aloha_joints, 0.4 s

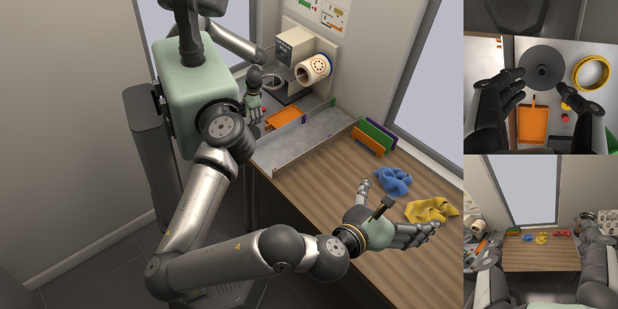R joints 110 136 -67 118 -58 41 171, 321 -552 673, 90 32 -29, 33 -94 -3, 126, tips 0 -75 145, 23 74 147, 0 74 147, -23 74 147. L joints 45 67 -77 107 -71 -18 52, 340 351 124, -14 -5 -99, -29 96 0, 52, tips 0 36 145, 23 -33 146, 0 -33 146, -23 -33 146. Torso joints 941. Base. Camera -100 -846 1317, 18 64 -75, 95 -32 -4
[0.785, 1.162, -1.351, 1.874, -1.242, -0.308, 0.912, 0.41, 0.000, 0.036, 0.145, 0.023, -0.033, 0.146, 0.000, -0.033, 0.146, -0.023, -0.033, 0.146, 1.915, 2.381, -1.170, 2.068, -1.019, 0.714, 2.990, 1.00, 0.000, -0.075, 0.145, 0.023, 0.074, 0.147, 0.000, 0.074, 0.147, -0.023, 0.074, 0.147, 0.941, 0.000, 0.000, 0.000]

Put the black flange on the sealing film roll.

[0.749, 1.131, -1.366, 1.810, -1.187, -0.326, 0.863, 0.41, 0.000, 0.037, 0.145, 0.023, -0.034, 0.146, 0.000, -0.033, 0.146, -0.023, -0.034, 0.147, 1.915, 2.380, -1.170, 2.068, -1.019, 0.714, 2.991, 1.00, 0.000, -0.075, 0.145, 0.023, 0.074, 0.147, 0.000, 0.074, 0.147, -0.023, 0.074, 0.147, 0.941, 0.000, 0.000, 0.000]
